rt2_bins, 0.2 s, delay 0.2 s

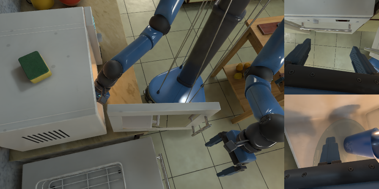R 759 -309 33, 72 -19 -66, 44 -62 65, 0. L 668 221 132, 42 -17 -89, -75 -62 -24, 94. Camera 874 -10 755, -39 -17 -90, -53 85 7

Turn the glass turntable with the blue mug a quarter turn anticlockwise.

0 129 127 122 128 128 128 254 128 128 128 128 128 128 0
